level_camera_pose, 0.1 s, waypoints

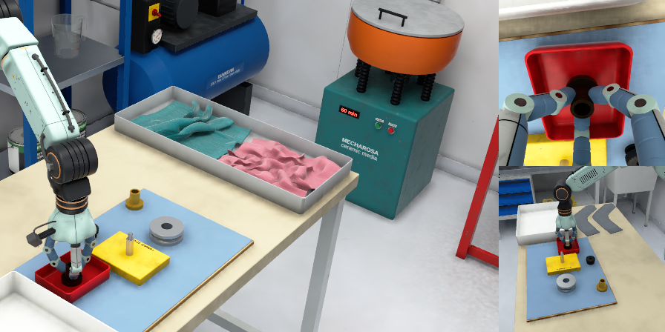R -240 1030 1266, 0 100 0, -35 0 94, 16, tips 0 -16 145, 14 8 145, -14 8 145. Camera 1078, 6 51 86, 99 -11 0
R440758567500600500465500594016t500500500i500500500m500500500

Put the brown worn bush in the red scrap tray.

R440757567500600500464500593023t500495500i504503500m496502500
